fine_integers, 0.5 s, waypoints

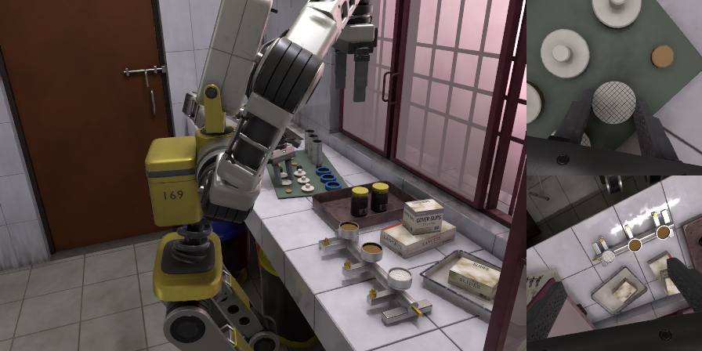R 303 -157 1324, 0 0 -100, 0 100 0, 110. L 277 480 854, 14 -21 -97, -83 -55 0, 45. Base. Camera 40 -963 1506, 10 91 -40, 99 -12 -4
30306,-15727,132398,2,31415,5,11000,27687,47956,85366,26477,-14230,3314,4523,0,0,0

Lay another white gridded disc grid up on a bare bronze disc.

30310,-15716,132418,0,31414,6,11000,28136,45945,93514,26484,-14224,3319,4024,-1,2,2
